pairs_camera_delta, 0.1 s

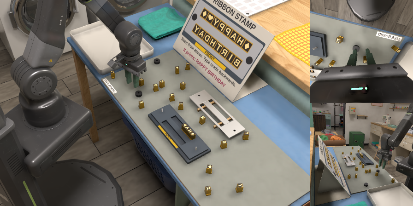R -87 -81 1461, 1 70 72, -77 -45 45, 26. Base. Camera 1072, -1 -69 -72

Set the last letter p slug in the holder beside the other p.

position x=-39 y=-31 z=+30 rotation rx=+0.6 ry=+10.7 rz=+11.2 | base forward=+0 left=+0 turn_left=+0.0
